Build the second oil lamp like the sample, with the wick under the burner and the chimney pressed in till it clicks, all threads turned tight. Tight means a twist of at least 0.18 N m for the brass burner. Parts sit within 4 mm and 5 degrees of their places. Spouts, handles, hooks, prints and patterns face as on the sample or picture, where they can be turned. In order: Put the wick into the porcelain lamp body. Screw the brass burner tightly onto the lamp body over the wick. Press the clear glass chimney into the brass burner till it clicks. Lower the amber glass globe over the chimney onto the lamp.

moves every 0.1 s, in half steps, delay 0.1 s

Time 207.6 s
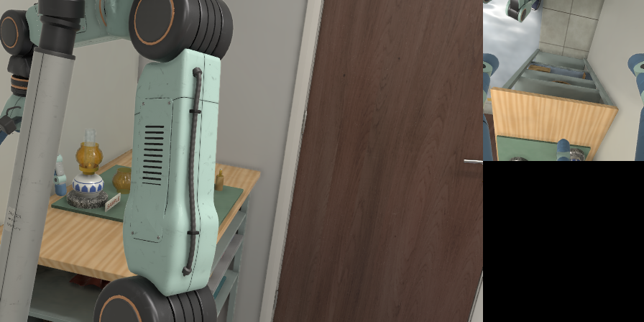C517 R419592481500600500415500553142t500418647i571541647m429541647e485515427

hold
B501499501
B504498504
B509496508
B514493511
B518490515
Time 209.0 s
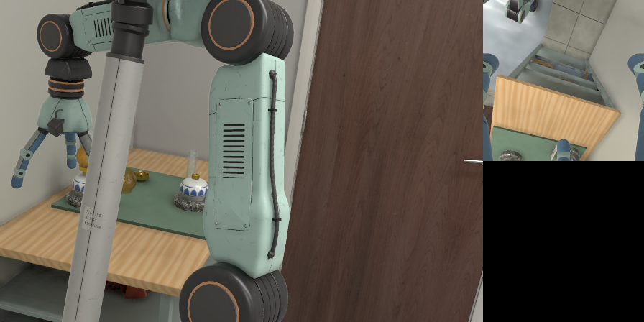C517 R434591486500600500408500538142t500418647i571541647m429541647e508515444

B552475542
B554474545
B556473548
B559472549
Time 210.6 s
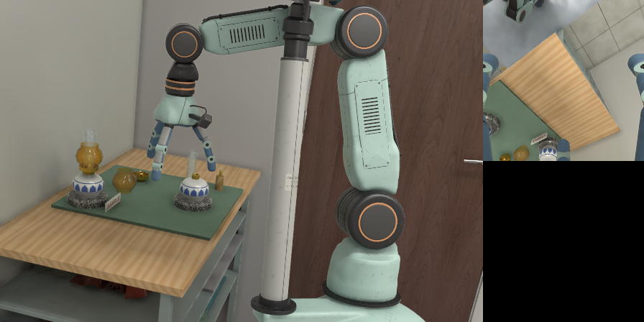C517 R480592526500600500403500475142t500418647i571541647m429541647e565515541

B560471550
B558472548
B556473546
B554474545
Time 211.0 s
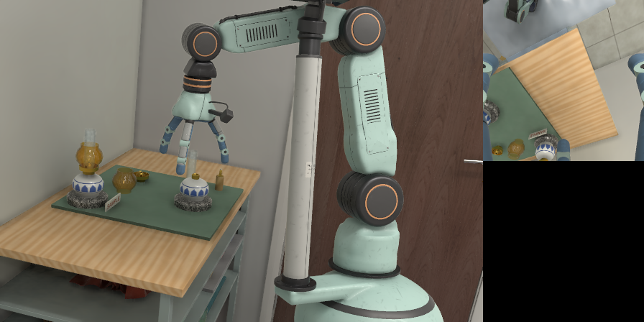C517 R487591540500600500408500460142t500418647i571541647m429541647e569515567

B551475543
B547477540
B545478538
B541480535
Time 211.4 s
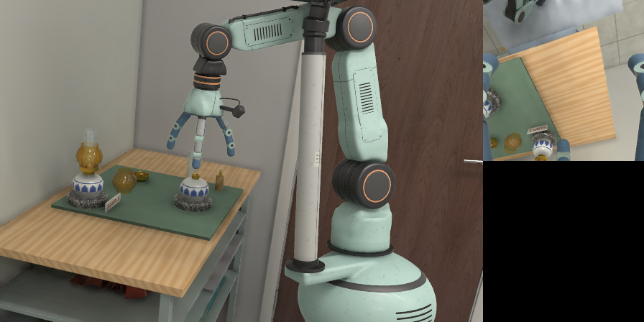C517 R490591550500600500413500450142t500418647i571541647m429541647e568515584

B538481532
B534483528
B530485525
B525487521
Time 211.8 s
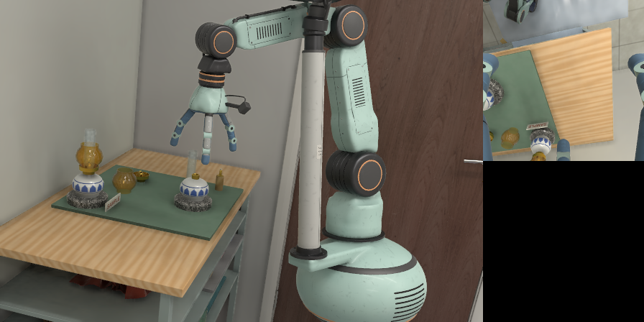C517 R492592559500600500419500441142t500418647i571541647m429541647e567515601

B521489518
B516491514
B512493511
B508496507
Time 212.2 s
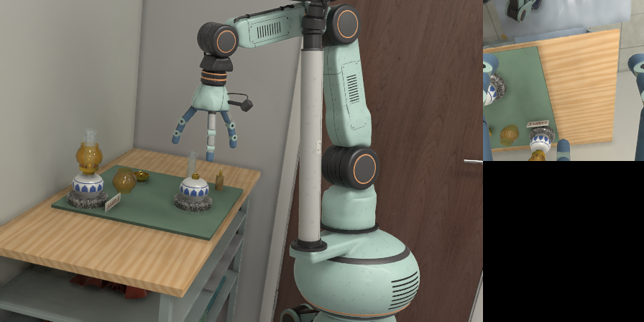C517 R493592565500600500422500437142t500418647i571541647m429541647e565515610

hold
hold
hold
hold
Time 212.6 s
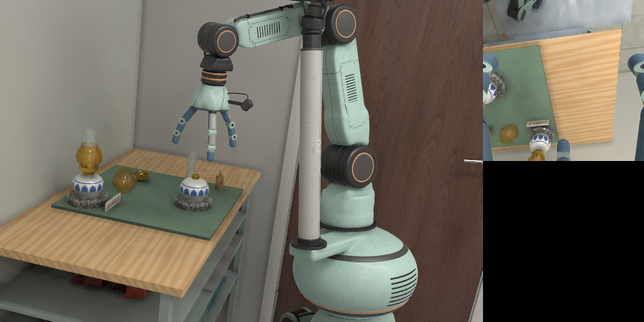C517 R493592566500600500423500436142t500418647i571541647m429541647e564515612

hold
hold
hold
R502504526500490500500t500509500i492495500m508495500
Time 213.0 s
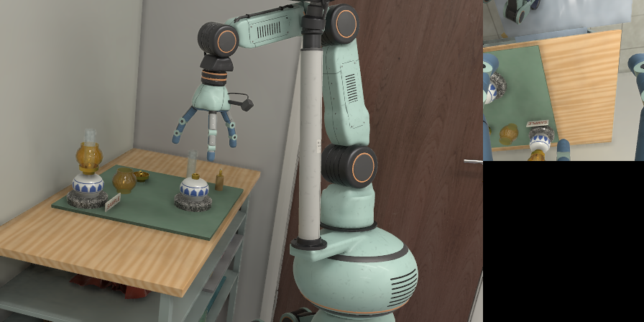C517 R493592566500600500423500436142t500418647i571541647m429541647e564515612

R506508556500478500500t500512500i490494500m510494500
R511514583500474500500t500511500i490495500m509495500
R512520597500476500500t500508499i491495499m509495499
R511524603500476500500t500506500i491495500m509495500
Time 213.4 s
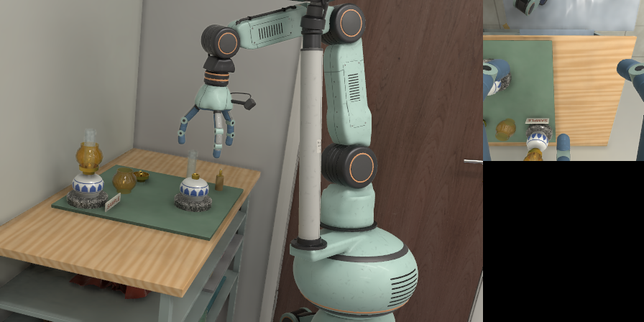C517 R494594579500600500434500425123t500430647i560535647m440535647e569514616

R514526606502476499500t500505500i491494500m509495500
R512528604503476500500t500506500i490494500m510494500
R512528604503474500500t500507500i490494500m510494500
R512530607502474499500t500508500i490495500m510494500
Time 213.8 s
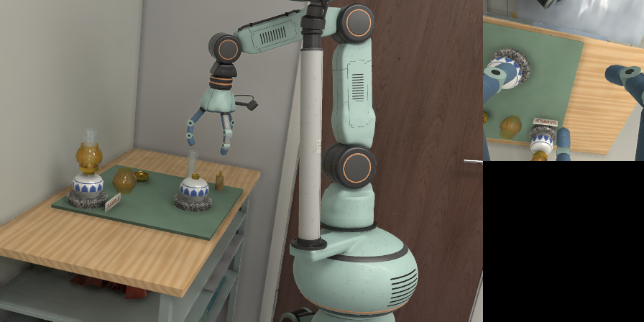C517 R497600603500600499449499414100t500438647i548528647m451528647e577513620

R510530604502476499500t500508500i490494500m510494500
R510530604501476502500t500508500i490494500m510494500
R512532604501476502500t500508500i490494500m511494500
R512532604503476500500t500508500i489494500m511494500
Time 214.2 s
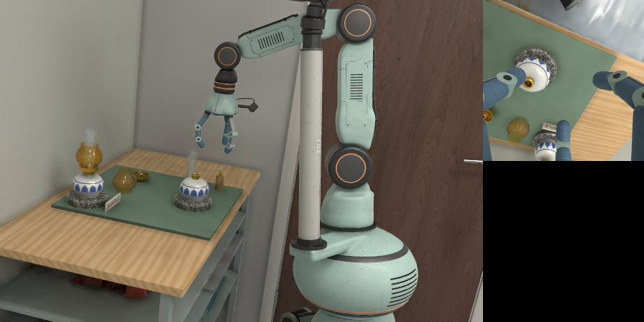C517 R499607625500600499466499406076t500448647i537521647m463521647e580513620

R511534605503476500500t500511500i489494500m511494500
R511536605503474500500t500512500i490494500m510494500
R511538603503474500500t500512500i495497500m505497500
R511540603503476500500t500512500i497498500m504498500
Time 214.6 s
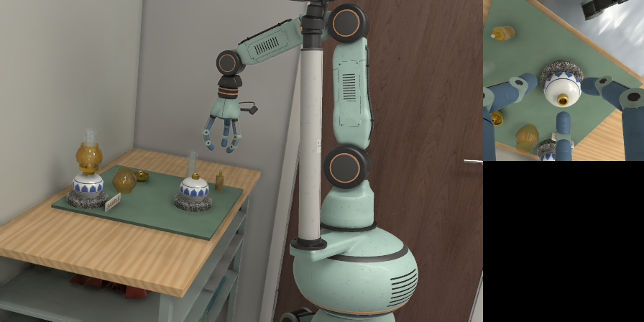C517 R502614648500600499485499401048t500461647i525514647m475514647e576514621

R509542599503476500500t500503499i498499499m503499499
R510546598502476499500t500508497i487493495m513493495
R510548591502476499500t500505500i499500500m500500499
R507550571503474500500t500503501i502501501m497501501
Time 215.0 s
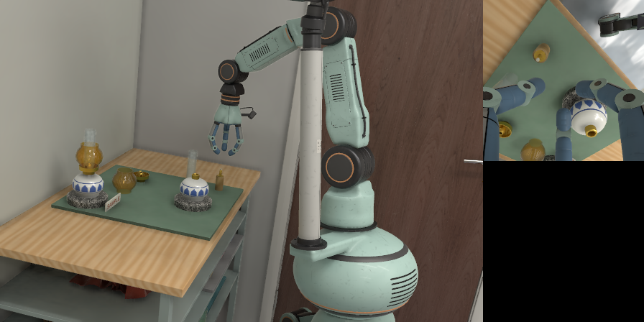C517 R505624670500600499504499400031t500471645i518510645m483510645e567517627

R503542543503476500500t500502501
R502524519503486500500
R499508506
R500502500
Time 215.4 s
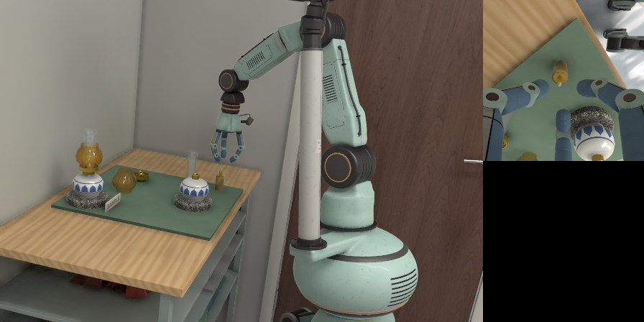C517 R505631678500600500517500402036t500474646i522513647m478513647e562520634

hold
R500502500t500504500i496498500m504498500
R493514501
R488530501t500504500i496497500m505498500
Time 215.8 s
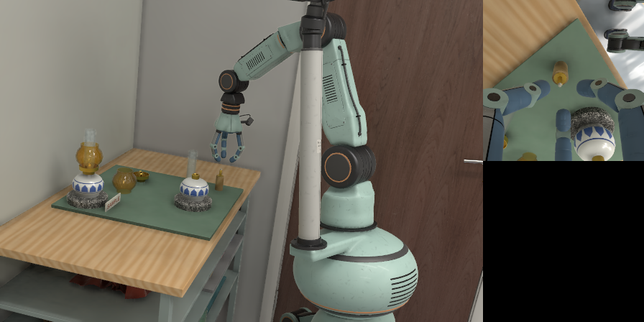C517 R505631678500600500517500401032t500476646i521512647m479512647e562520634

R491542502t500501500i498499499m502499499
R497544500t500505498i493496497m507496497
R500540500t500501500i497498499m503498499
R500532500t500506498i492496497m508495497
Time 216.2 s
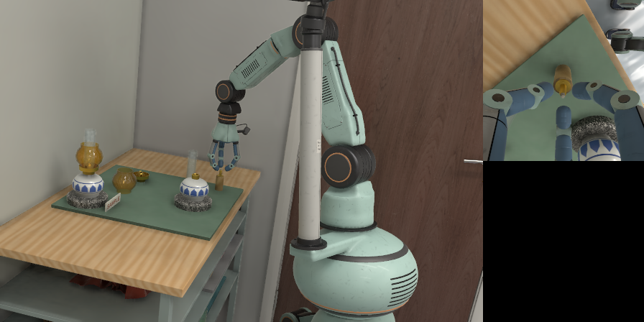C517 R504640679500600500517500401021t500480645i516509645m484509645e557523637

R500518500t500509496i488493494m512493494
Rt500500501i500500501m500500501
R500500500t500495503i507504504m493504504
Rt500498503i507504504m493504504
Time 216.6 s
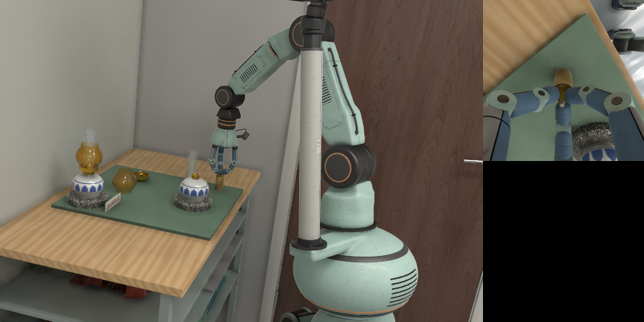C517 R504644679500600500517500401010t500484644i510506644m490506644e555524638

Rt500503501
hold
Rt500505500
Rt500505500
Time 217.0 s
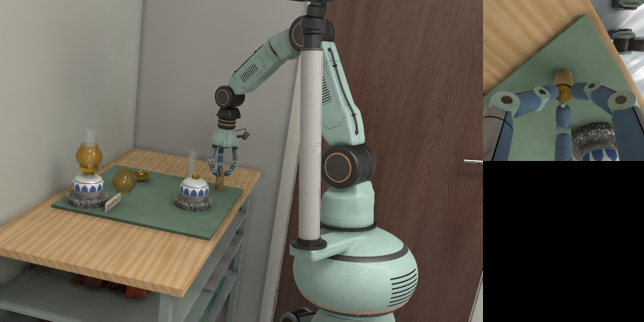C517 R504644679500600500517500401018t500485646i516509646m484509647e555524638

Rt500505500
Rt500505500
Rt500505500
Rt500502499i498499499m503499499
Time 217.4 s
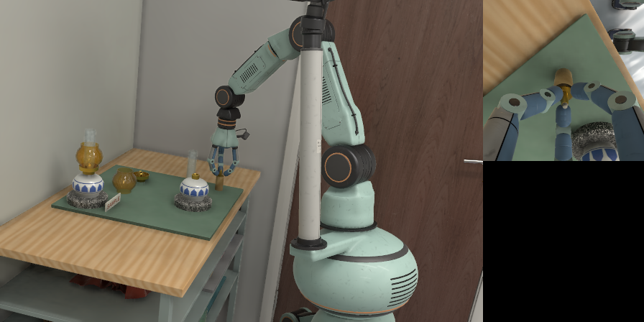C517 R504644679500600500517500401014t500491647i516509647m484509647e555524638

Rt500506496i491495496m509495496
Rt500510493i486492492m515492492
Rt500511493i486492492m514492492
Rt500511494
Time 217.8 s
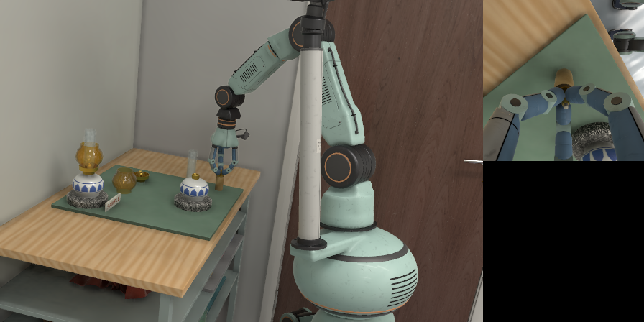C517 R503644679500600500517500401004t500493645i509505643m490506644e555524638

Ri490494495
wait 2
R500476497
R500452497500498500500
R500434500500488500500t500509495i493496495m508495495
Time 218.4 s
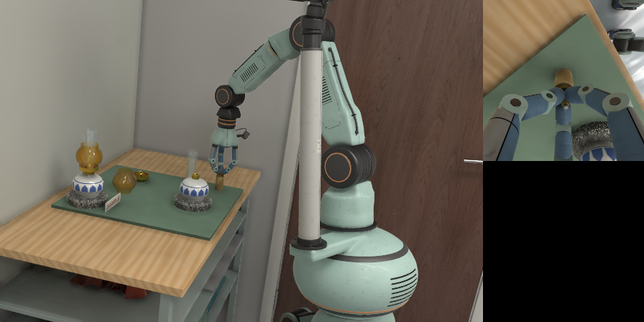C517 R503642679500600500517500401003t500493645i509505644m490506644e556523638

R498426497500480500500t500507496i495497497m506496497
R490434480499476498500
R481446459499474498500i494496496m507495496
R471458436500474500500t500509496i492495496m509494495
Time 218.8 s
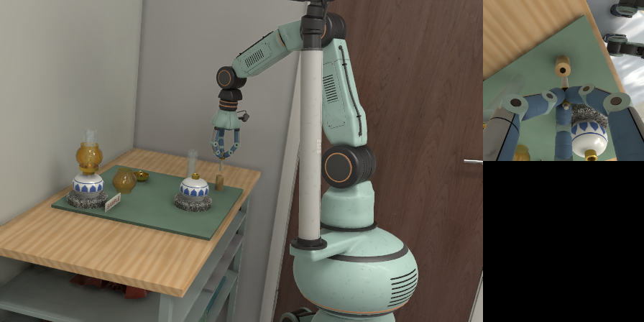C517 R503627677500600500530500405004t500493645i509505644m490506644e562519632

R464466421500474500500
R462474415498474501500t500509495i491495495m509493494
R461478414497474500500t500510493i490494493m511493493
R462484415499476498500
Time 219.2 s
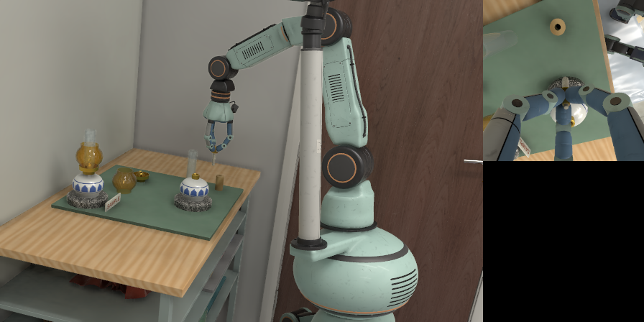C517 R495619660500600501548501413003t500494646i509505644m490506644e565517627

R464490417500476500500t500510494i490494494
R470498435498474501500
R479506456498476501500
R488506479498486501500t500508496i493495496m508494495
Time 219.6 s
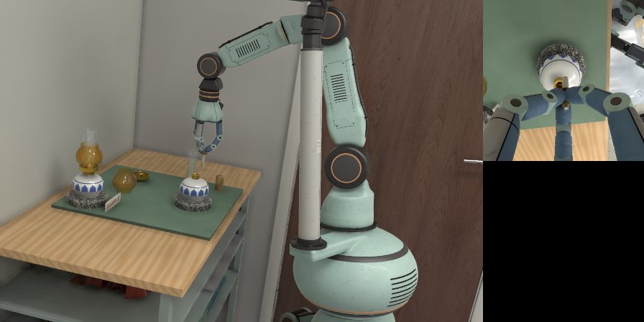C517 R488617643500600501565500424003t500494645i509505644m490506644e564517624

hold
hold
hold
R493514501
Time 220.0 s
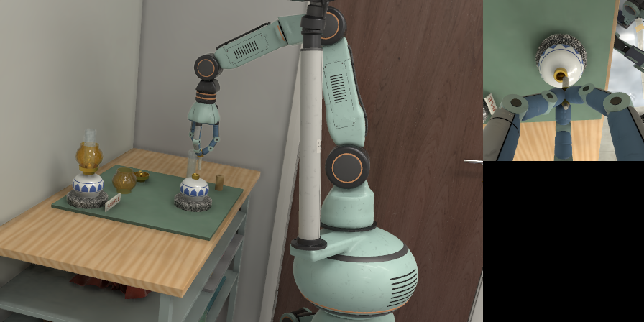C517 R486617640500600500569500428003t500493645i509505644m490505644e563517624

R487530500
R490540500
R497542500
R502540499
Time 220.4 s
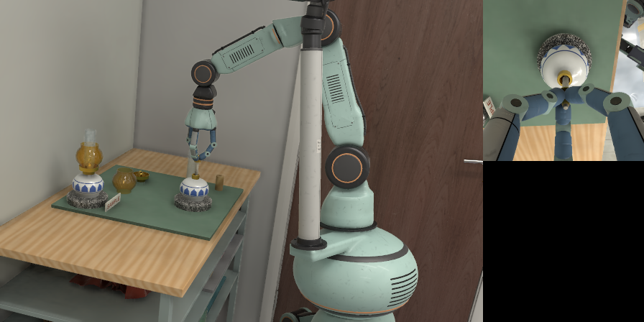C517 R484623640500600500569500428003t500493645i509505644m490505644e559519625

R503536500
R501526502
R500520500
hold
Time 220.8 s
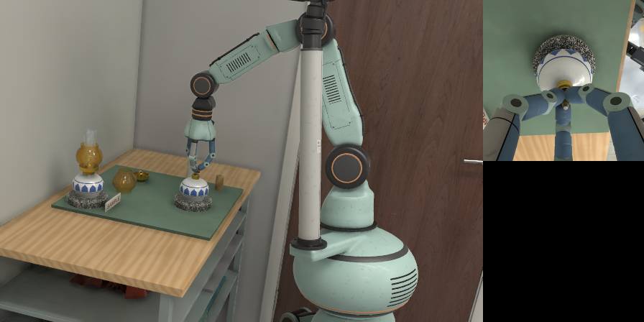C517 R485631640500600500569500428003t500493645i509505644m490505644e555520626

R500502500
hold
hold
Rt500505498i496498498m504497498
Rt500501500i499500500m501500500
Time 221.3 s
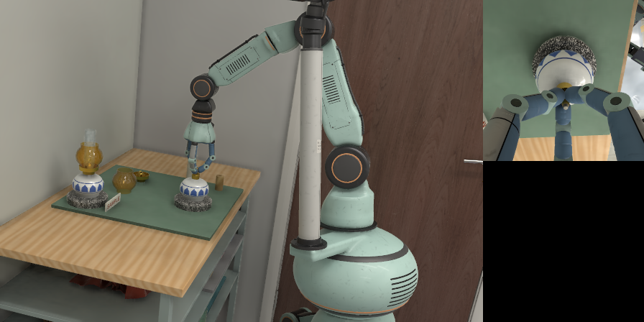C517 R485632640500600500569500428003t500493645i509505644m490505644e555520626

Rt500498500i502501500m498501500
Rt500496500i504502500m496502500
Rt500489499i507504500m493504500
Rt500489500i507504501m493504501
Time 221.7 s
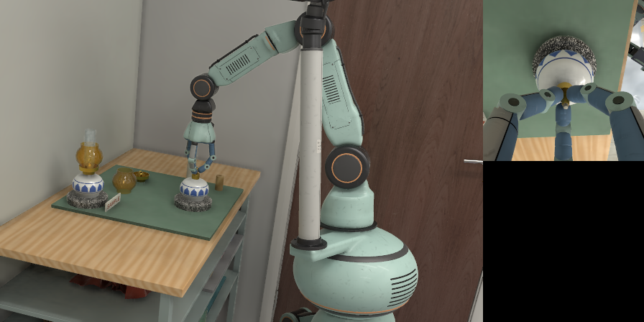C517 R485632640500600500569500428010t500490646i512507644m487507644e555520626

Ri503502502m497502502
Rt500497501i501501502
R500486500
R500464500i500500501
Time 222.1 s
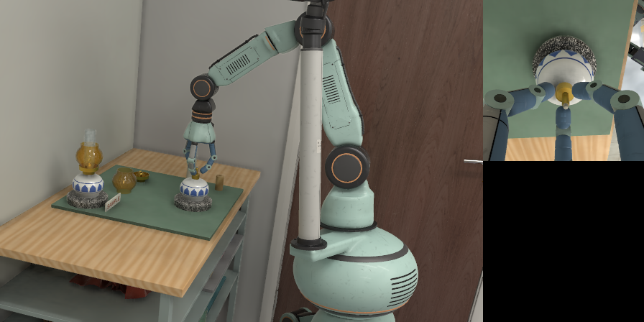C517 R485632640500600500569500428024t500480646i517510646m483510646e555520626

R494454505500502500500t500487500i512507500m489507500
R481460517499506498500t500475500i522513500m478513500
R460478533499510498500t500475500i522513500m478513500
R441498548500510500500
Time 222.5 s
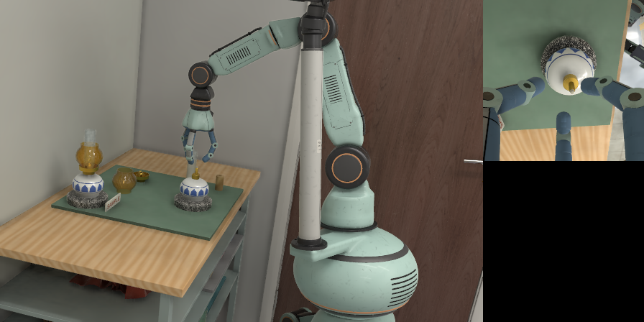C517 R482623643500600500567500426056t500463647i530518647m470518647e557520626

R428514558500510500500t500494500
R425526563500510500500
R427532562501510502500
R427536562501512502500
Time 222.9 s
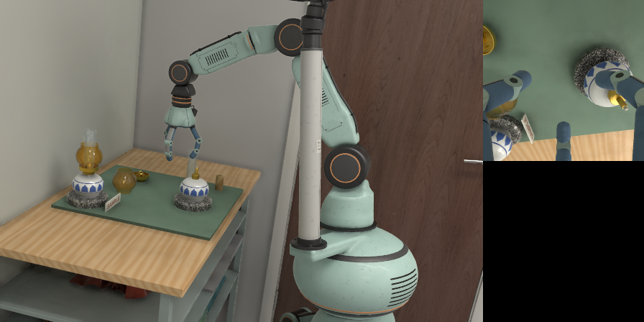C517 R466626656501600499561499421078t500453647i540523647m460523646e543527631

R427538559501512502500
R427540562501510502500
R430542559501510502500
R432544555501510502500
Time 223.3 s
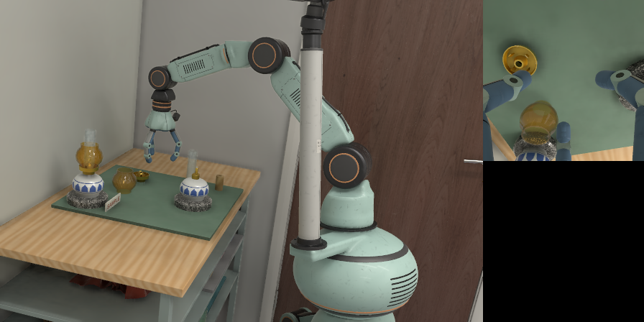C517 R450634669501600499554499416078t500453647i541524647m459524646e528542638

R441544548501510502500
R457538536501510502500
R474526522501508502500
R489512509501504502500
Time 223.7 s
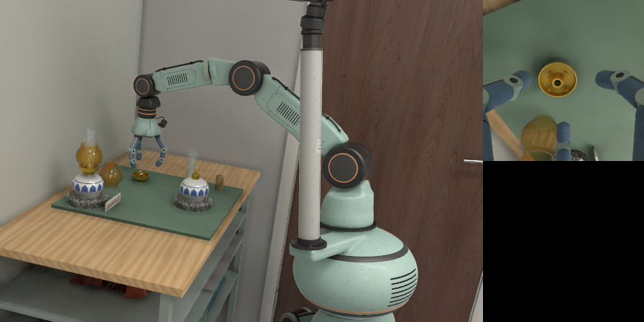C517 R439643679501600499547499412078t500453647i541524647m459524646e516560644

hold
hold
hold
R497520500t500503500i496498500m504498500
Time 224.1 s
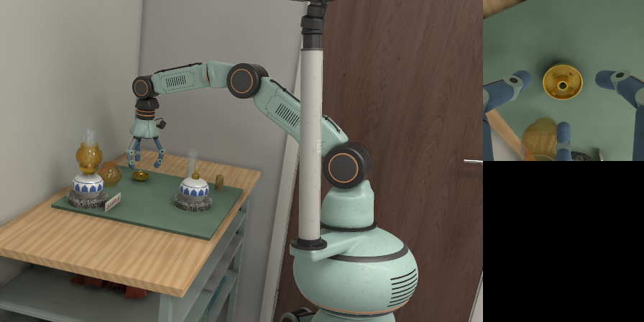C517 R438644679500600500547500411078t500453647i541524647m459524646e515562645

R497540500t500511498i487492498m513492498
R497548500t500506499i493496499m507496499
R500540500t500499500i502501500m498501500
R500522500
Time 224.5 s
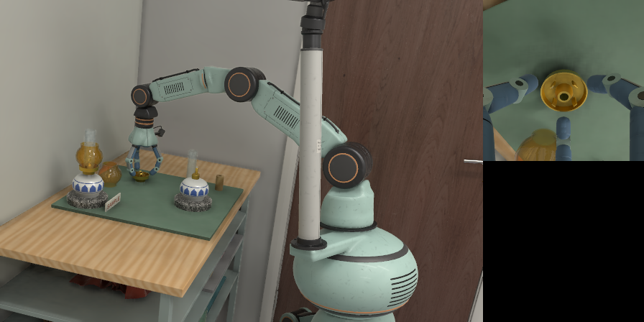C517 R437652679500600500547500411060t500460646i532519645m468519645e514565645

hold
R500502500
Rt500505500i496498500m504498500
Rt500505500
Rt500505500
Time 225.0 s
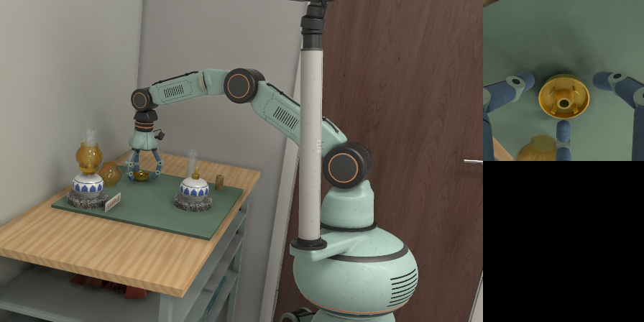C517 R437654679500600500547500411071t500457646i538522646m462522646e513566645

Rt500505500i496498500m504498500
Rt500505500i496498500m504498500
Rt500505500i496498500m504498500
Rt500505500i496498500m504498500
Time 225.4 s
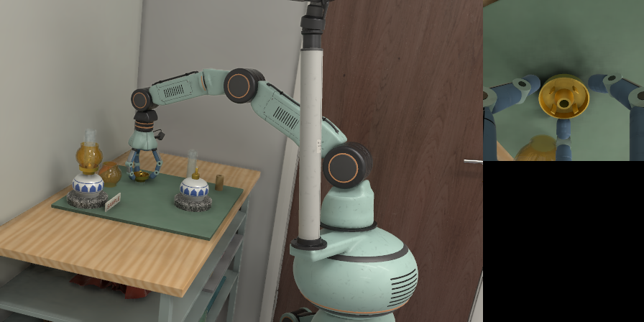C517 R438654679500600500547500411058t500464646i532519646m468519646e513566645

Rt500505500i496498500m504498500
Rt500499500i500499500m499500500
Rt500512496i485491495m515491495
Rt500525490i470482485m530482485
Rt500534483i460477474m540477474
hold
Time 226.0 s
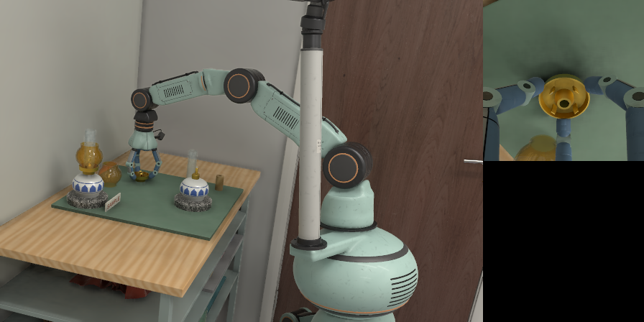C517 R437654679500600500547500411049t500469646i528516646m471517646e513566645

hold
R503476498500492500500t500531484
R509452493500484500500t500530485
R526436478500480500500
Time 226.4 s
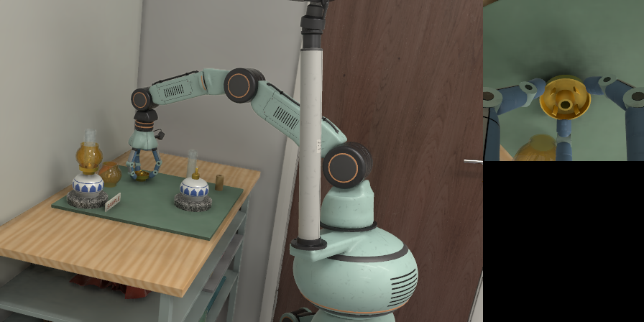C517 R438652679500600500549500413048t500471645i528516646m472517646e514565645

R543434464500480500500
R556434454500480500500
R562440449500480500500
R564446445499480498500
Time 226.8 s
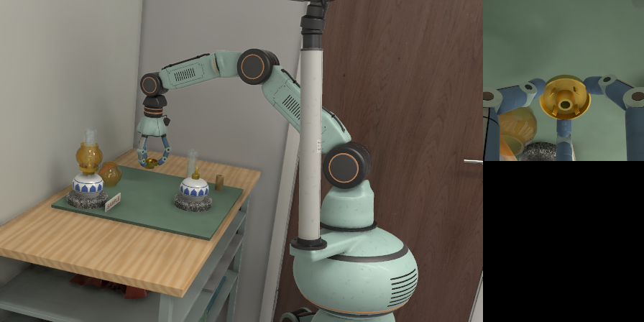C517 R446638672500600500561500421048t500470645i528516646m472517646e523549641

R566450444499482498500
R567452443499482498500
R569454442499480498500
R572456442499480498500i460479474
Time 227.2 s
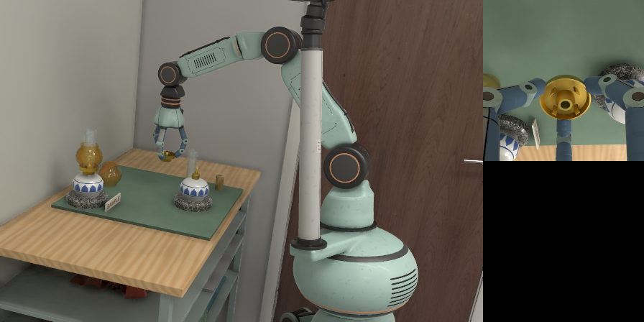C517 R461627660499600500572501431048t500470645i528516646m472517646e537532634

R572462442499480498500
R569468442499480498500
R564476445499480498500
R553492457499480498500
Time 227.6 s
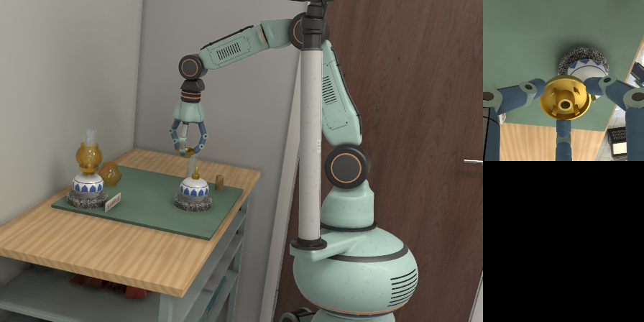C517 R476619647499600500582501443048t500471645i528517646m471517646e553521627

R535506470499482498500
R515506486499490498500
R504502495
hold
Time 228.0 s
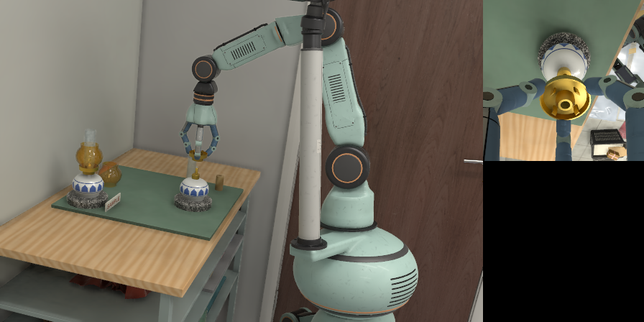C517 R485619640500600500588500453048t500471645i528517646m471517646e561518624

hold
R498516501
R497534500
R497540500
